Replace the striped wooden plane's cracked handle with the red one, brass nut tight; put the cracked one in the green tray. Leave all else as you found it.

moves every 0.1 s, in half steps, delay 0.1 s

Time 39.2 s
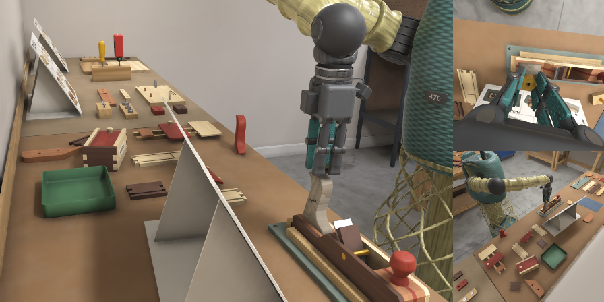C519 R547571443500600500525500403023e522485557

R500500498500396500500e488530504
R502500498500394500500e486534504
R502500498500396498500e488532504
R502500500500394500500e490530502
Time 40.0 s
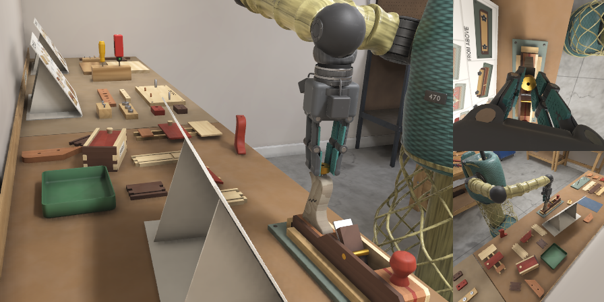C519 R547571443500600500597500524023e517498558

R502500498500396500500e492528502
R502500498500394500500
R502500498500396500500e494524502
R502500498500396500500
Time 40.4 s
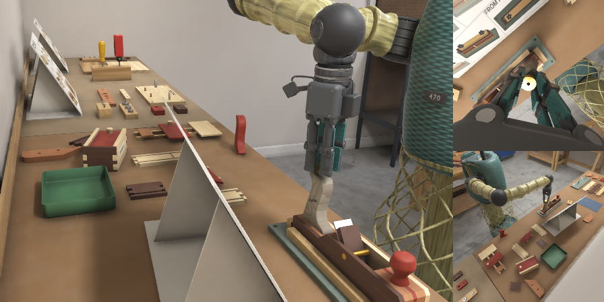C519 R547571443500600500552500585023e516502559

R502500498500394498500e496522498
R502500500500394500500e494524502
R500500500500394500500
R500500500500396500500e496518502
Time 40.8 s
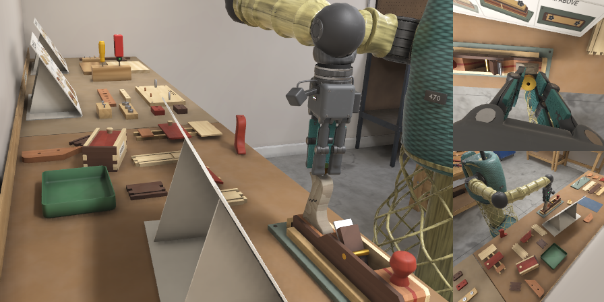C519 R547571443500600500477500597023e515507559

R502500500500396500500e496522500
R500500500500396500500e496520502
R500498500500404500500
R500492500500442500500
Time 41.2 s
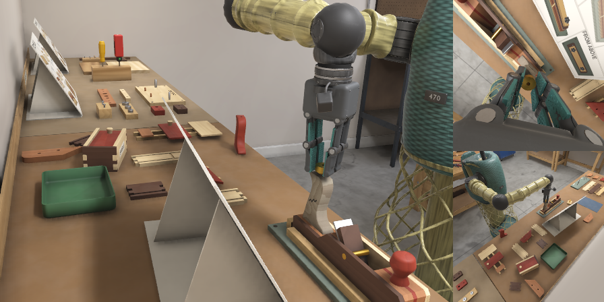C519 R547571443500600500415500553023e514511559

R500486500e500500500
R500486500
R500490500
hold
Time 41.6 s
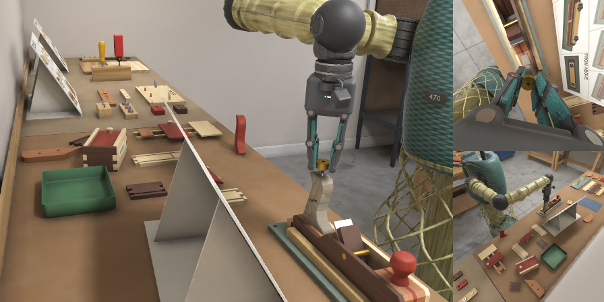C519 R547569443500600500405500530023e514511559

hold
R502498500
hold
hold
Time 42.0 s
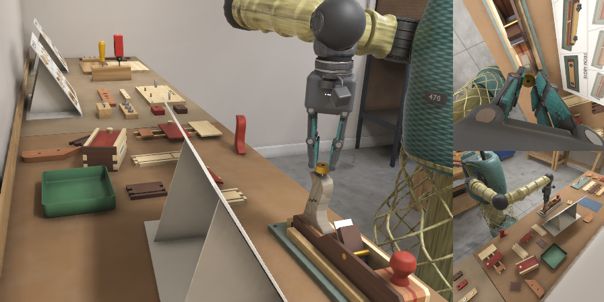C519 R547569443500600500405500530015e514510559

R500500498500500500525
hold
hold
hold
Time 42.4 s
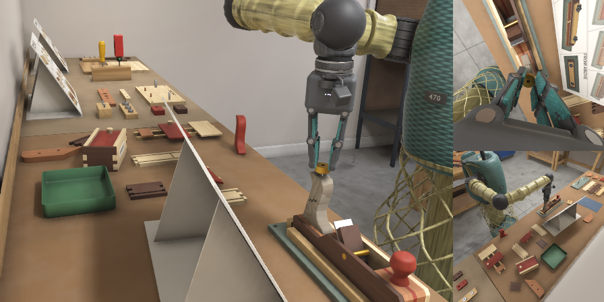C519 R547569443500600500405500530032e514510559

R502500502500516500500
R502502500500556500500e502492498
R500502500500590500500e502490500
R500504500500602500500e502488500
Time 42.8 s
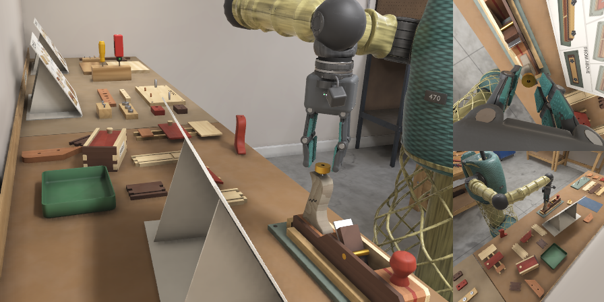C519 R547569443500600500412500547038e514509559

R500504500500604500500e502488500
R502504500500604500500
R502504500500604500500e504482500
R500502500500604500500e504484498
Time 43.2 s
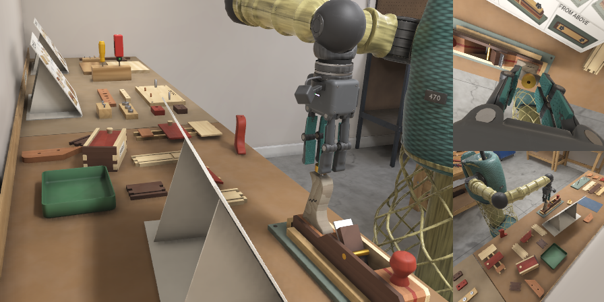C519 R547570443500600500469500595038e515506559

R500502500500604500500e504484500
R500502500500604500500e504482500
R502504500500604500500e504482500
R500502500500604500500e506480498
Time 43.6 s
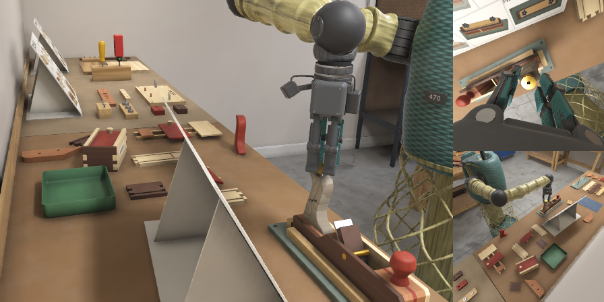C519 R547571443500600500545500589038e516503559

R500504500500604500500
R500504500500604500500e506478500
R502502500500606500500e506482496
R502504500500604500500
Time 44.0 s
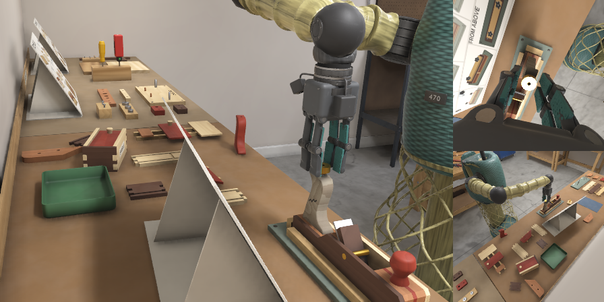C519 R547571443500600500595500532038e517498559

R500504500500592500475e508478496
R500500500500554500500
R500500500
hold
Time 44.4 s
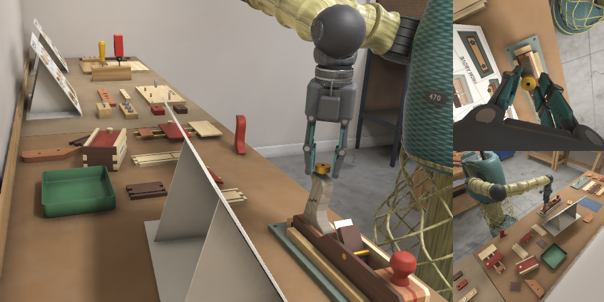C519 R547572443500600500596500471025e519494558

hold
hold
R500500500500486500500
R500500500500448500500e494516502
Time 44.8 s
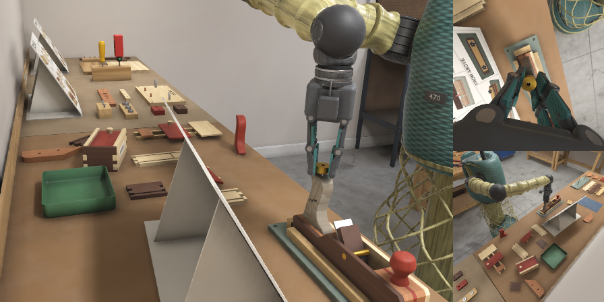C519 R547572443500600500596500471023e519494558

R500500500500412500500e490526506
R502500500500394500500e492528500
R504500500500390500500e492526502
R504500500500390500500e492526502
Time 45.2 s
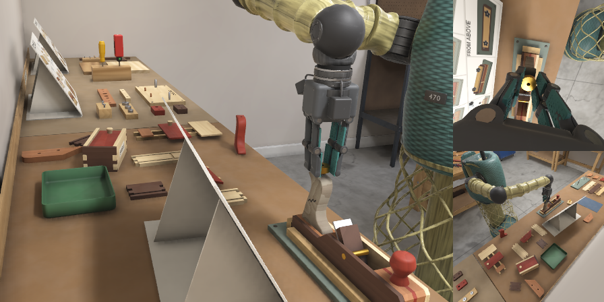C519 R547572443500600500595500532024e517498558

R502500498500392500500e494524500
R502500498500394500500e494524500
R504500500500390498500e494524500
R502500500500390500500e494524502
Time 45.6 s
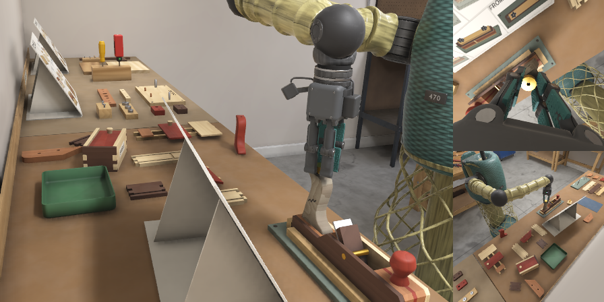C519 R547572443500600500545500589024e516503559

R502500498500394500500
R502500498500394500500e496518500
R502500500500392500500e496522498
R502500500500392500500e496522500
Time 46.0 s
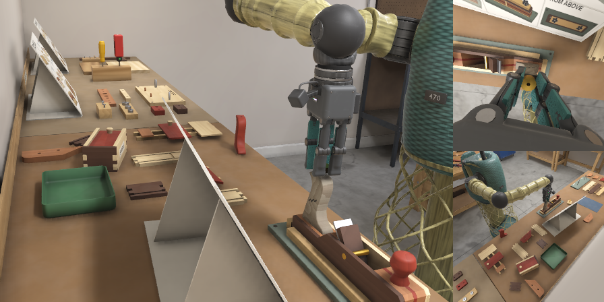C519 R547572443500600500469500595024e515507559

R502498500500392500500
R502498500500392498500e496518502
R502498500500402498500
R500492498500442500500
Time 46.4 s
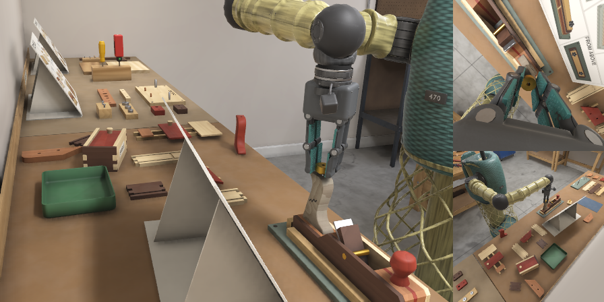C519 R547572443500600500411500546024e514510559

R500486500
R502484500e500500500
R502484500
R500488502498498498500
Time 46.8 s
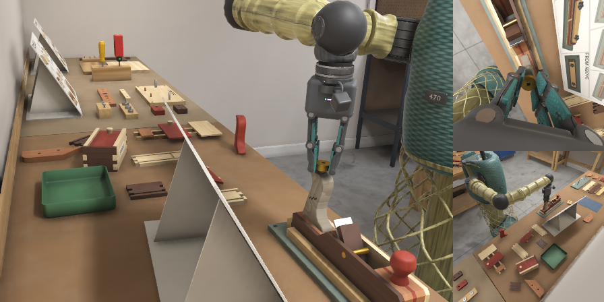C519 R547570443500600501405499531023e514510558

hold
R500500500500500500500
hold
hold
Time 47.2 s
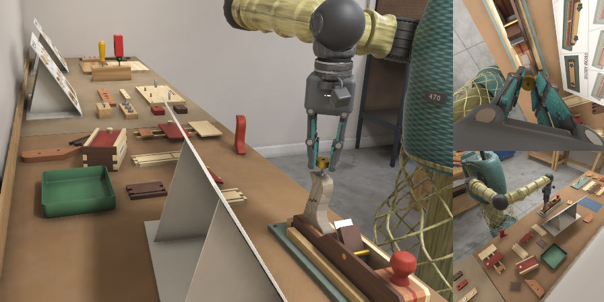C519 R547569443500600500405500530023e514510559

hold
R500500500
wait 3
R500496500
R500490502
R496486514
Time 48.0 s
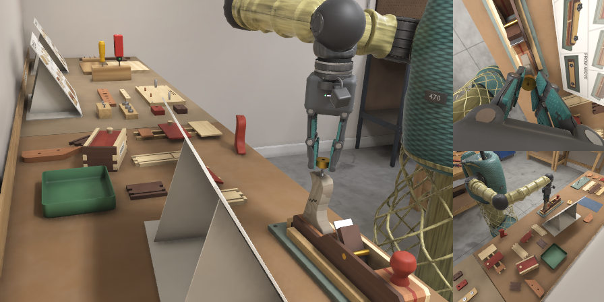C519 R547569443500600500405500530023e514510559

R492488528
R486492546e486500546
R479500564e482506560
R473510584e477510582
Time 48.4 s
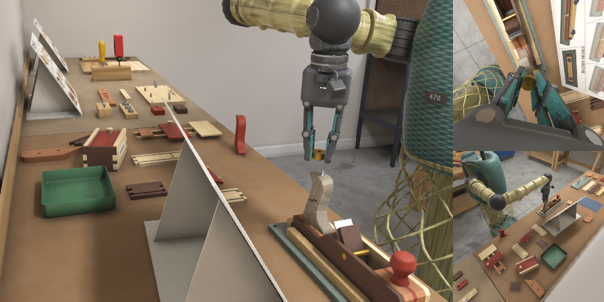C519 R545567449500600500405500530023e513509565

R469520600e477510598
R469530602e479520602
R471538594e483526596
R475552576e489528576
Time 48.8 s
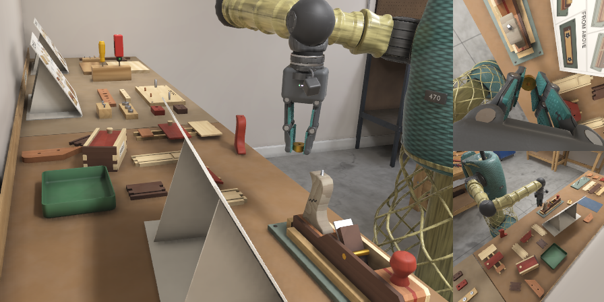C519 R539571469500600499405500530023e508512585

R482562558e494528556
R488572538e496534534
R492578522e496538520
R498586510e496544506
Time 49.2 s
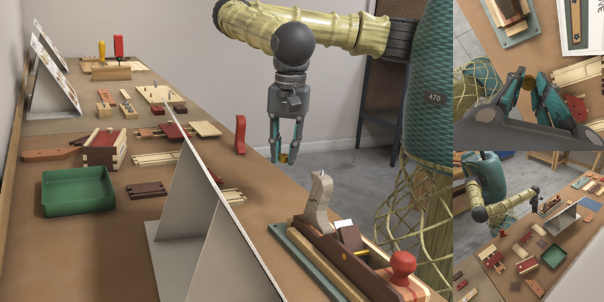C519 R535583482500600500405500530023e506518598

R500582502e498540496
R502576500e498538496
R502564498e496534494
R500548500e500526494
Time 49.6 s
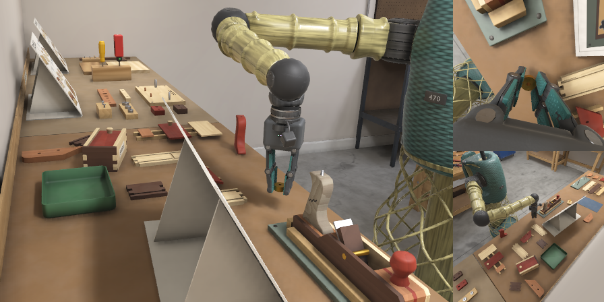C519 R534602484500600500405500530023e505527599

R500536498
R500518498
R502510500
hold
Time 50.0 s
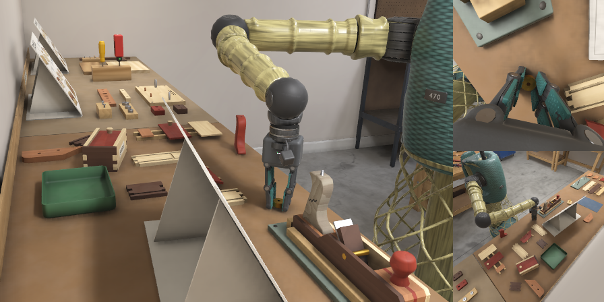C519 R534610483500600500405500530023e505531598

hold
R502504500500500500520
hold
hold
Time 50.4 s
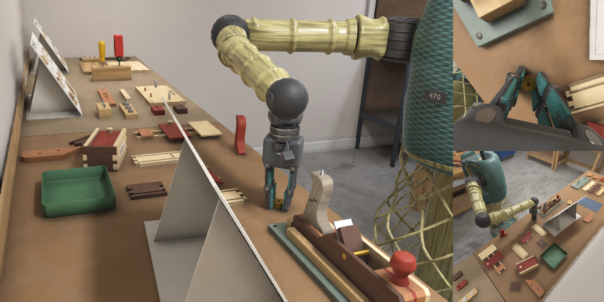C519 R534610484500600500405500530031e505531598

hold
R500494500
R500486500
R500474500
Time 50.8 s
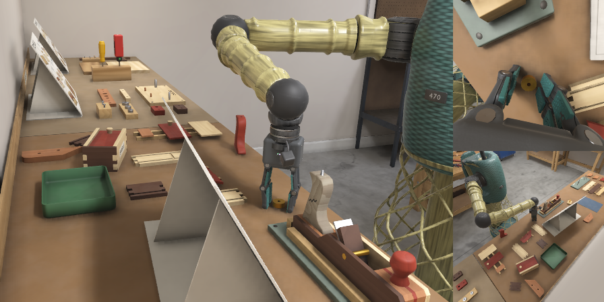C519 R534610484500600500405500530043e505531598

R500460500e500484504
R500444498e502478502
R502432498500502500500e502466500
R504426494502512500500e502464494
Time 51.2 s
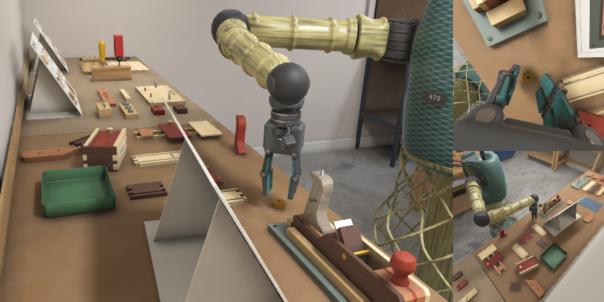C519 R534600483500600500405500530043e505527599

R504422484500526500500e502460490
R510436476500540500513e504468474
R510440466500558500500e504468468
R514450456500574498500e506470454
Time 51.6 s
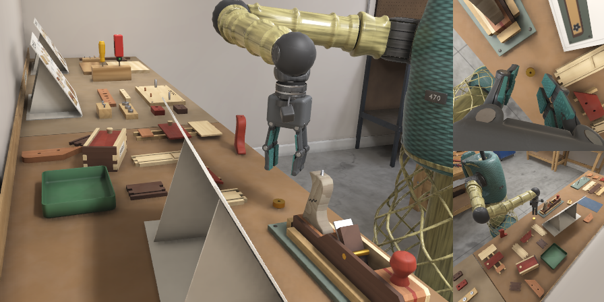C519 R536585480500600500414500552055e506520597

R516458450500588500500e508468448
R518464446502596500500e510468442
R518464442500600500500e512468440
R518466440500602500500e514468440
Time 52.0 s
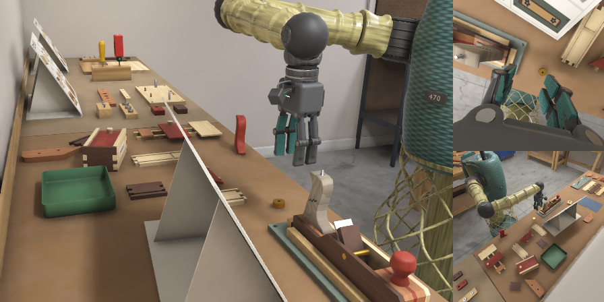C519 R539576469500600500465500594056e508513586

R518464440500602500500e516466442
R520464442500602500500e518466444
R520464442498602500500e520464444
R518468444498598502500e520466450
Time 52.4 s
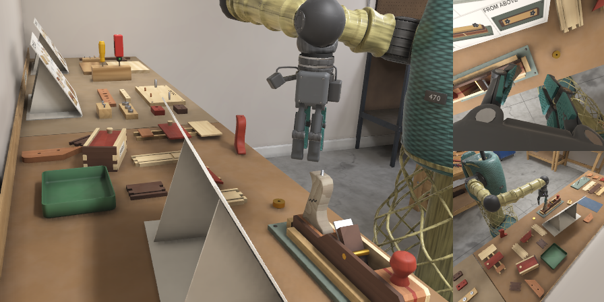C519 R543568456500600500539499592056e511505573

R516478448500590502500e520472452
R514496456500578500500e518482456
R512516466500562500500e512496466
R508538476500544500500e506510476
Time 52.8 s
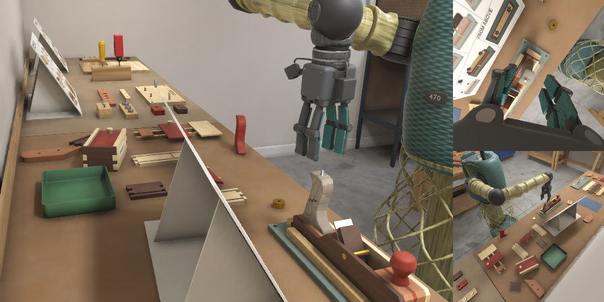C519 R546565446500600500586500551056e516499562

R504558486498526500500e500524482
R502570492498514500500e496530490
R502572498e494536492
R502564500e494534496
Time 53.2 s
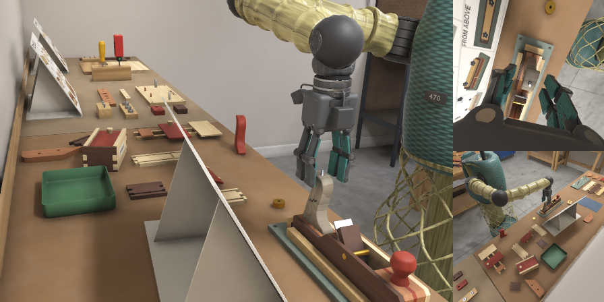C519 R547578443500600500594500535056e516504558

R500552500e496528496
R500534500e498516498
R500518500e498512500
R502508500e500504498
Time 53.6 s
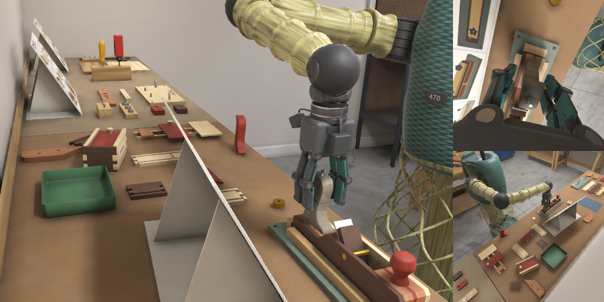C519 R547588443500600500594500535056e515509557

Re500500500
R500500500
hold
hold
R500500500500500500460
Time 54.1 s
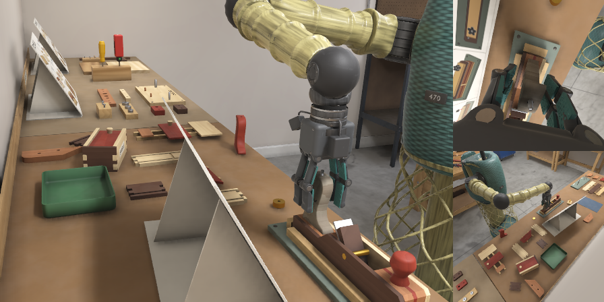C519 R547589443500600500594500535056e515510557

R502500500500500500460
R502500500500500500460
hold
hold
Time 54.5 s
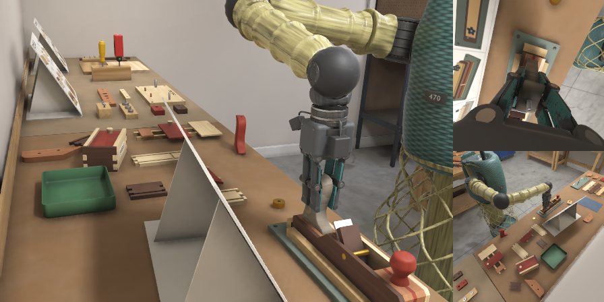C519 R547589443500600500594500535024e515510557

hold
R500496500
R500488500
R500478500
R500466500e502486502
R500452500e502482504
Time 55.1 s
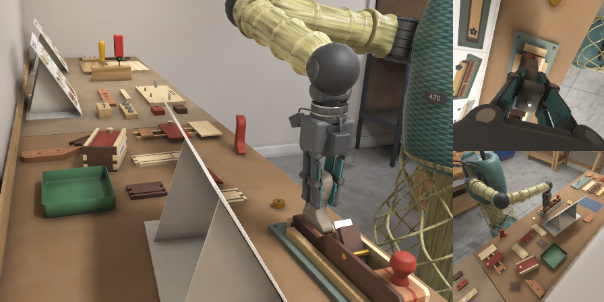C519 R547586443500600500594500535023e515509557

R500438500e504470506
R502428500e506462506
R502426500e508464502
R500426500e508464504
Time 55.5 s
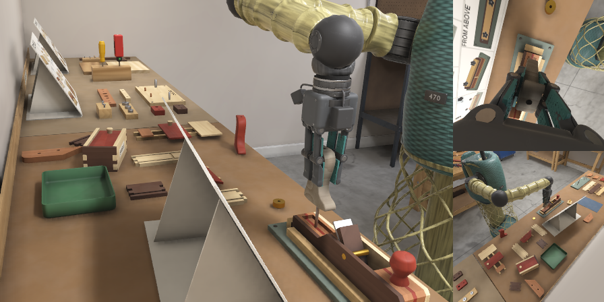C519 R547574443500600499594500535023e516503558

R500424500e508464504
R494428504e508464508
R486434510e504470514
R472446522e498480526
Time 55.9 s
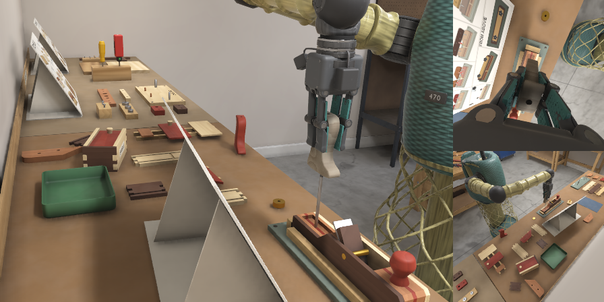C519 R547558443500600499594500535023e518495560

R454460534e492486540
R436474545e486496554
R424484555e481502564
R413492563e481506570
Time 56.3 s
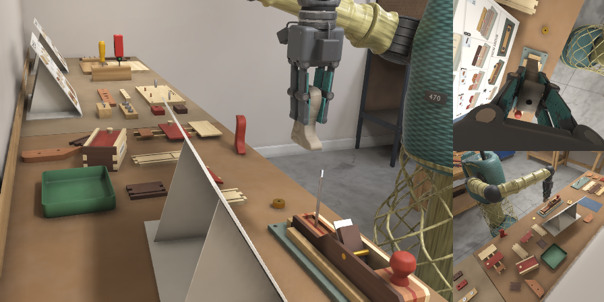C519 R537549450500600499594500535023e516492568

R407494567e481510574
R407496567e485508570
R407496567e487510570
R407498567e489512566
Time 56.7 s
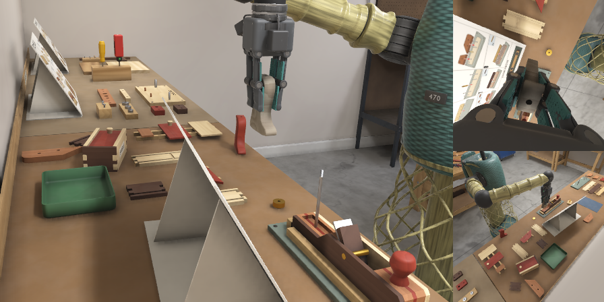C519 R518548464500600499594500535023e512494584

R405496569e491512564
R407498567e494510558
R405502563e496510552
R406508553e496514538
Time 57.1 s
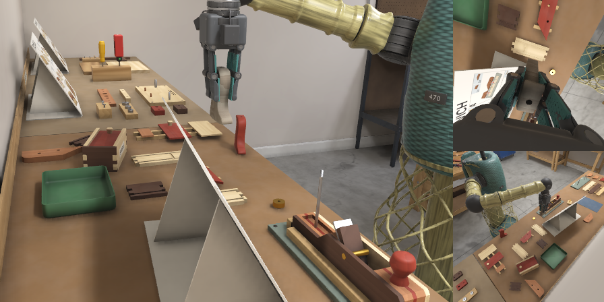C519 R497547479501600499594500535023e510497599

R404514545e494522526
R400524535
R400532527
R398536519e494524488
